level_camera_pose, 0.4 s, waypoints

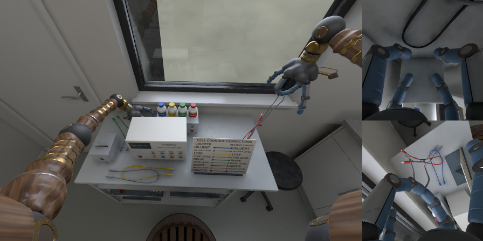R 501 468 553, 0 100 0, -98 0 -21, 0, tips 0 -7 163, 115 0 177, 0 9 163, -115 0 177. L -242 858 697, 64 77 -2, -52 46 72, 69, tips 0 45 179, 44 0 179, 0 -44 179, -44 0 179. Base. Head 0 50. Camera 1742, 0 77 64, 100 0 0
R625617388500600500402500479000t500500500i500500500m500500500r500500500 L440714424564577498448546572069t500500500i500500500m500500500r500500500 B500500500 E500500

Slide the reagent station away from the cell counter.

Rt500509493i500500501m500487490 L450714424564577498448545573069
